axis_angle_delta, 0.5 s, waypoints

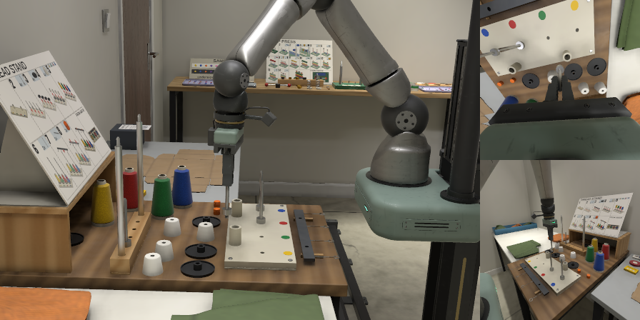R 475 220 959, 1 0 -100, 14 99 0, 7. Camera 442 1478 1353, 1 -96 -27, -100 -1 2

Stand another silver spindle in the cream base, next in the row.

position: -7.6 -1.7 -3.1; rotation: 0.00 0.01 1.00 44.2; gripper: 0.0
